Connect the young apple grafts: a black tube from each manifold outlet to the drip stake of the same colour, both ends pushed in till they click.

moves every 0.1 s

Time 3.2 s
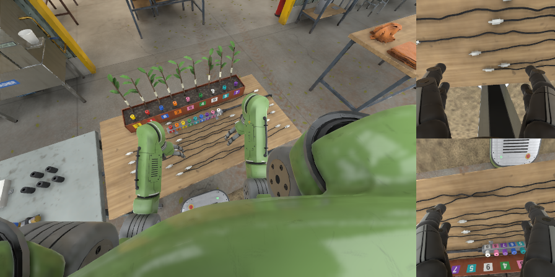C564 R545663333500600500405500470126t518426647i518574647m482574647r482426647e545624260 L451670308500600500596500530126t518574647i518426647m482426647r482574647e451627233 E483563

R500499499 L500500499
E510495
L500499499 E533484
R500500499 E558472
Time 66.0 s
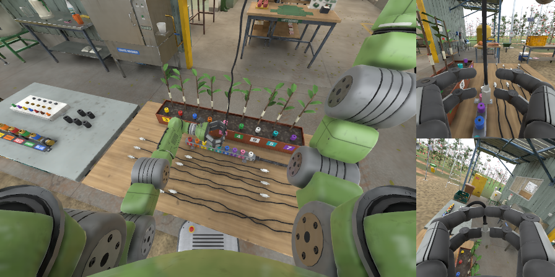C555 R531475360407500537533457584000t518493632i518506631m482511628r482488628e574541300 L524635348597500477477503403027t518522631i518479630m482479630r482521630e456608290 E500555

hold
hold
hold
hold
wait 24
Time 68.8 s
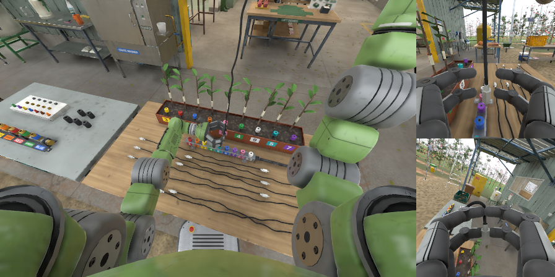C555 R531475360407500537533457584000t518493632i518506631m482511628r482488628e574541300 L524635348597500477477503403027t518522631i518479630m482479630r482521630e456608290 E500555

hold
hold
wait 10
L500501499501500502500
L501502499502500504500t500496500i500502500m500503500r500498500e501502498
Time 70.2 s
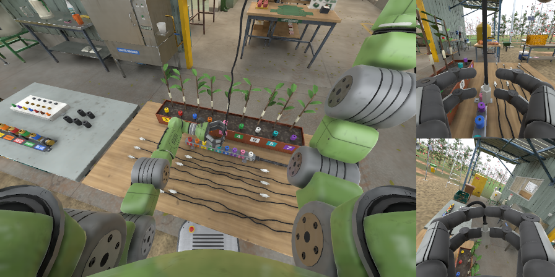C555 R531475360407500537533457584000t518493632i518506631m482511628r482488628e574541300 L524636348597502477477504403027t518522631i518479630m482479630r482521630e456608290 E500555

Lt500494500i500505500m500505500r500495500
hold
Lt500496500i500505500m500505500r500495500
Li500505500m500505500r500495500
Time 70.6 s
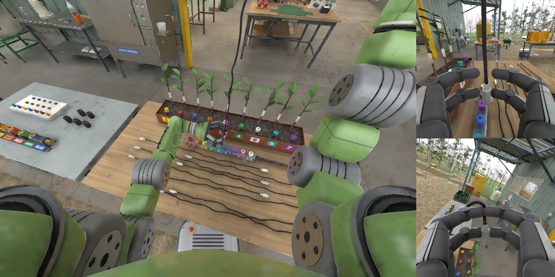C555 R531475360407500537533457584000t518493632i518506631m482511628r482488628e574541300 L524636348597504477477504403015t518515631i518484630m482484630r482516630e456608290 E500555

Lt500498500i500505500m500505500r500495500
Lt500497500i500505500m500505500r500495500
Lt500497500i500505500m500499500r500501500
Lt500496500i500505500m500499500r500501500
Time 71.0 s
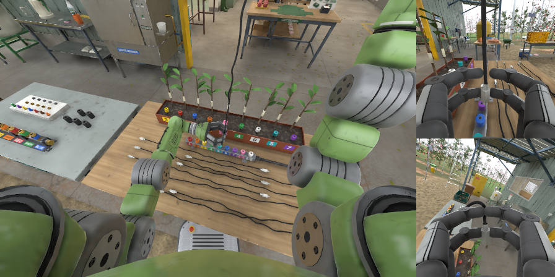C555 R531475360407500537533457584000t518493632i518506631m482511628r482488628e574541300 L524636348597504477477504403006t518512631i518490630m482486631r482514631e456608290 E500555

Lt500496500i500505500
Lt500496500i500505500
Lt500496500i500505500
Lt500496500i500506500
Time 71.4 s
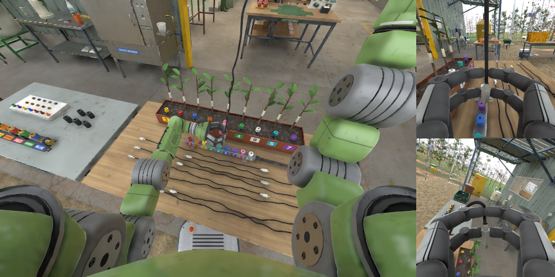C555 R531475360407500537533457584000t518493632i518506631m482511628r482488628e574541300 L524636348597504477477504403002t518510632i518492632m482486631r482515631e456608290 E500555

Lt500495496i500508495m500508496r500492496
Lt500484487i500524481m500523484r500477484
Lt500476477i500534465m500533471r500466471
Lt500474475i500536461m500535467r500465467
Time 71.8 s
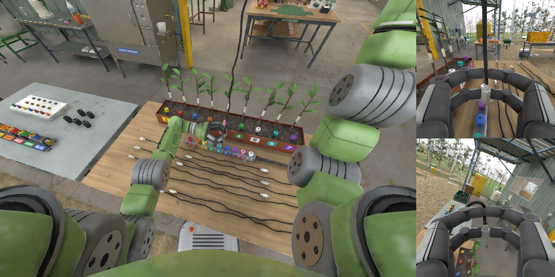C555 R531475360407500537533457584000t518493632i518506631m482511628r482488628e574541300 L524636348597504477477504403000t518508629i518493629m482489628r482512628e456608290 E500555

Lt500475478i500536464m500534470r500466469
Lt500476480i500536467m500533472r500466470
Lt500477481
Lt499477481m500533472r500465470
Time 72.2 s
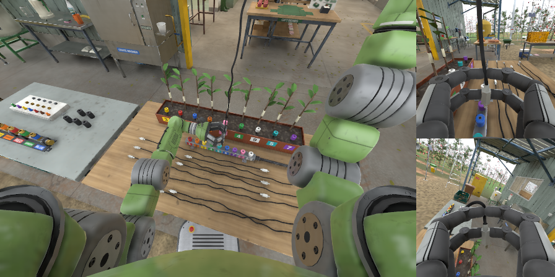C555 R531475360407500537533457584000t518493632i518506631m482511628r482488628e574541300 L524636348597504477477504403000t520507628i518493628m482490627r482512628e456608290 E500555

Lt499476481m500534472
R500500498
R511506497498503501500 L499498499500499500500
R524514497496506502500 L498497499
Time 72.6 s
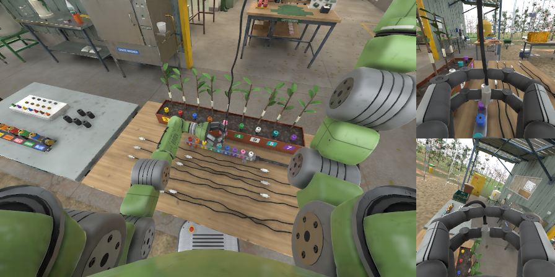C555 R534477359408500539536459584000t518493632i518506631m482511628r482488628e576542299 L524635348597504478477504403000t519507628i518493628m482490627r482512628e457608289 E500555

R537522495494508503500 L497497499499498500500
R545526492493509503500 L496496500499497500500
R548529490492510504500 L495496500500497500500
R547529488491510504500 L495495500500497500500
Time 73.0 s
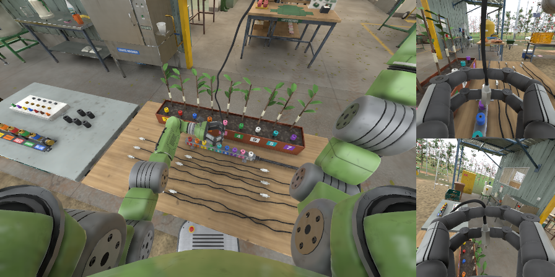C555 R553488357414499552549470581000t518493632i518506631m482511628r482488628e583553293 L522634349598504481481503402000t519507628i518493628m482490627r482512628e455608287 E500555

R545530486491510505500 L494495500500497500500
R544530484492510505500 L493494500500497499500
R543531483493510505500 L493494501500497499500
R542532482493510505500 L493494501499496499500
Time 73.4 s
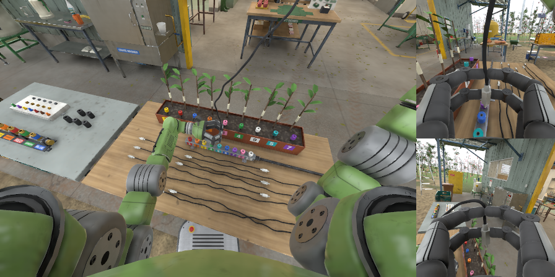C555 R572501351423499564563483575000t518493632i518506631m482511628r482488628e590565283 L520632350599504486485503401000t519507628i518493628m482490627r482512628e454608285 E500555

R540534482493510505500 L492493501499496499500
R539536482494510504500 L492493500499496499500
R537538482495509504500 L492493500500496500500
R536540483496509504500 L492494501500496500500
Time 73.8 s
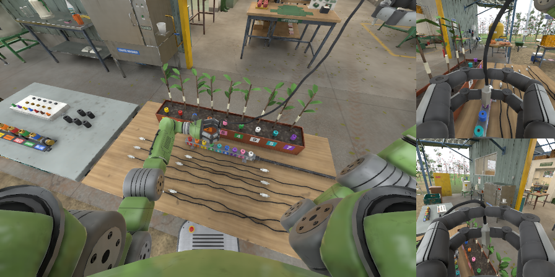C555 R589517345434500575575494566000t518493632i518506631m482511628r482488628e593577273 L517629351600503492492502400000t519507628i518493628m482490627r482512628e453608282 E500555

R534542485497508503500 L492494501499496499500
R532543486497508502500 L493494501499496499500
R531545487498508502500 L493494500500496499500
R530545487498507502500 L493495500500497499500
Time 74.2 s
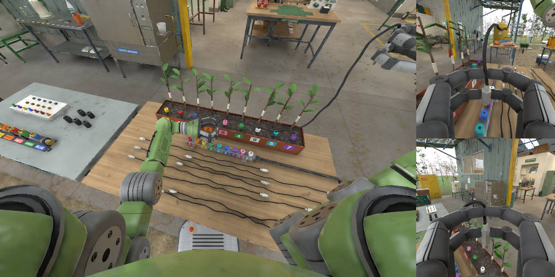C555 R604535339443500582582499557000t518493632i518506631m482511628r482488628e592589264 L515627352600502497497501400000t519507628i518493628m482490627r482512628e452608279 E500555

R529547488499506501500 L493495500500497499500
R528547489499506500500 L494495500500497500500
R528548490499506500500 L495495500500497500500
R527548489500506499500 L495495500499497499500
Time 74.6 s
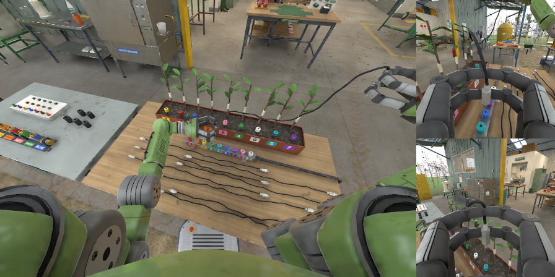C555 R616555335451500587587500549000t518493632i518506631m482511628r482488628e589600258 L513626352600502501501500400000t519507628i518493628m482490627r482512628e451608276 E500555

R526549488500506499500 L495495500
R525548487500506500500 L495496500500498499500
R525546487499505500500 L495496499500498500500
R523543487499505500500 L495497499500498500500
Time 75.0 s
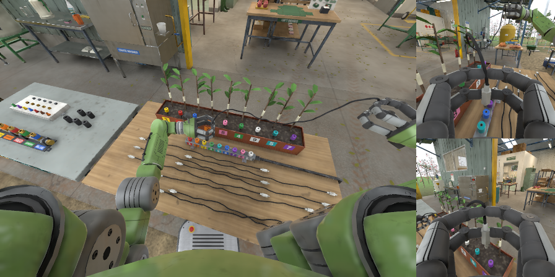C555 R628576330458500591591500542000t518493632i518506631m482511628r482488628e587608254 L511624353600501505505500400000t519507628i518493628m482490627r482512628e451608275 E500555

R519536488500504500500 L496496499500498499500
R514528490500503500500 L497497499
R507515494 L497498500
R501505498 L498499500
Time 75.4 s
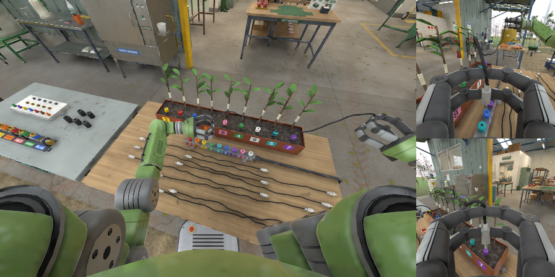C555 R633586327462500592592500538000t518493632i518506631m482511628r482488628e587612252 L510623353600500506506500400000t519507628i518493628m482490627r482512628e450608274 E500555

hold
Re503509501 Le500522495
Le500522495
Le500521495
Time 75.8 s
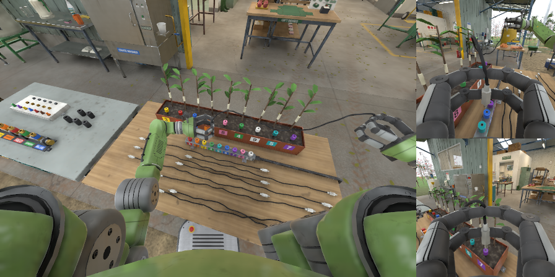C555 R633586328462500592592500538000t518493632i518506631m482511628r482488628e588614252 L510623353600500506506500400000t519507628i518493628m482490627r482512628e451608274 E500555

Le500521495
Le500521495
Le500521495
L498499499
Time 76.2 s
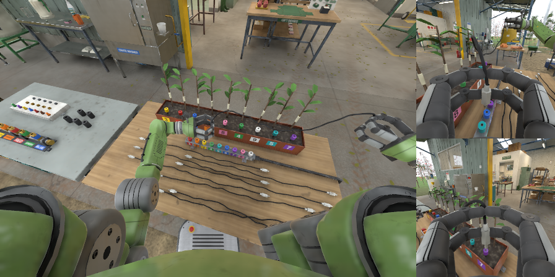C555 R633586328462500592592500538000t518493632i518506632m482511628r482488628e588614252 L510623353600500506506500400000t519507628i518493628m482490627r482512628e451608274 E500555

R499498500
hold
L499500499
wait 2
Le500521495
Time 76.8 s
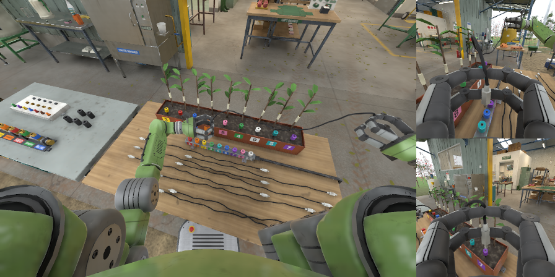C555 R633586328462500592592500538000t518493632i518506632m482511628r482488628e588614252 L510623353600500506506500400000t519507628i518493628m482490627r482512628e450608274 E500555

R494500501501500499500 L504500498499499501500
R483502508502498499500e496501500 L517501496497496503500e505508487
R471507517504496500500 L532501493496493505500
R464512526504496500500 L545498491495488505500
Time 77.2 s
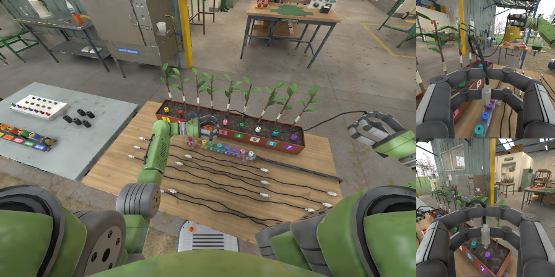C555 R627586332459498591591498541000t518493632i518506632m482511628r482488628e584615253 L517624352599505511511496401000t519507628i518493628m482490627r482512628e452609269 E500555

R466519532m500466470 L551491494497484503500
R480527537499501501500 L549480498501481501500
R493534541496504502500 L543478500504482498500
R501534545496507501500 L535493497507487495500
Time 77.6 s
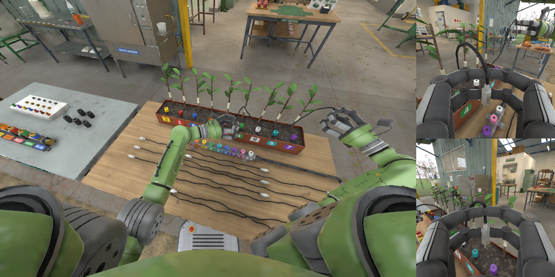C555 R618597347459498591591500541000t518493632i518506632m482511628r482488628e578620257 L537618352594507534534496406000t519507628i518493628m482490627r482512629e456610257 E500555

R503535543497508500500 L526518494507492495500
R501542534499507499500i500463460 L513541495504496497500
R499547523500505499500 L503551498502498498500
R499549511500504499500 L498551501501498499500
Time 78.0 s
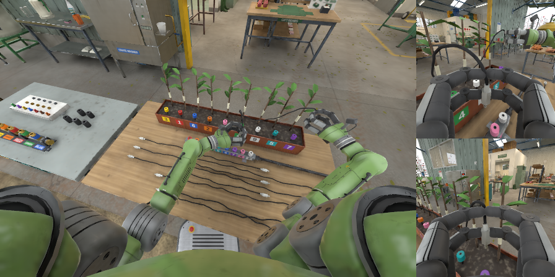C555 R618614362467500594594500533000t518493632i518506632m482511628r482488628e576624260 L544631351591500541541500409000t519507628i518494628m482490627r482512629e457619255 E500555

R500545503 L497545503500497500500
R500537499 L497536504500497500500
R500526499 L497526503500498501500
R500513499 L498513501
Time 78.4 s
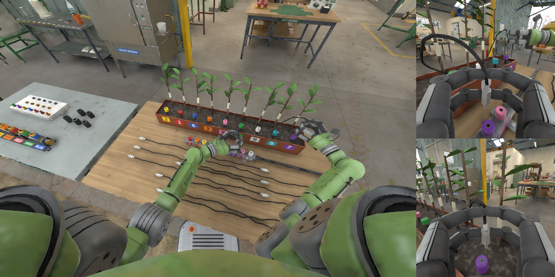C555 R619630363469500595595500531000t518493632i518506632m482511628r482488628e575628260 L543647353590500544544500410000t519507628i518494628m482490627r482512629e458625257 E500555

R499503499 L498503500
L499498499500499500500
hold
hold
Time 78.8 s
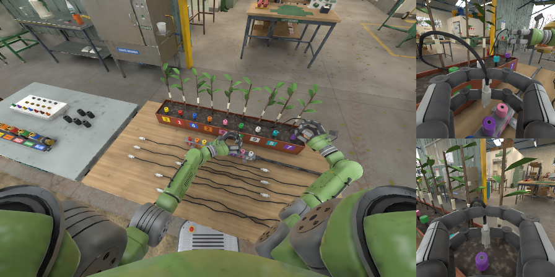C555 R619631363469500595595500531000t518493632i518506632m482511628r482488628e575628260 L543648353589501545545500411000t519507628i518494628m482490627r482512629e458625257 E500555

hold
hold
R500499500
hold
hold
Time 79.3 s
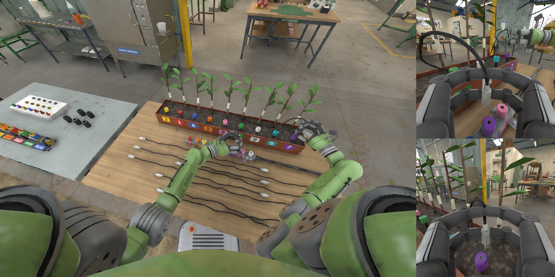C555 R619631364469500595595500531000t518493632i518506632m482511628r482488628e575628260 L543648353589501545545500411000t519507628i518494628m482490627r482512629e458625257 E500555

hold
hold
L500499500
hold
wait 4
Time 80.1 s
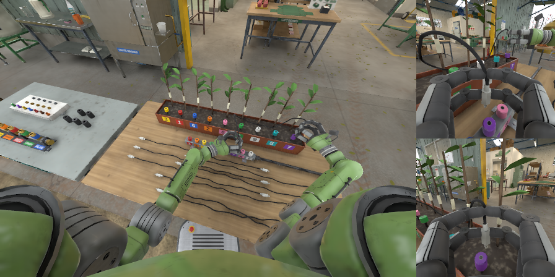C555 R619632364469500595595500531000t518493632i518506632m482511628r482488628e575628260 L543648353589501545545500411000t519507628i518494628m482490627r482512629e458625257 E500555

hold
hold
hold
hold
hold
hold
hold
hold
Lr500465469
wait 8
R497503498502500501500 L498505497499500499500
R495508497503500502500 L498511495499500498500
R493512497503500503500 L497514494499500497500
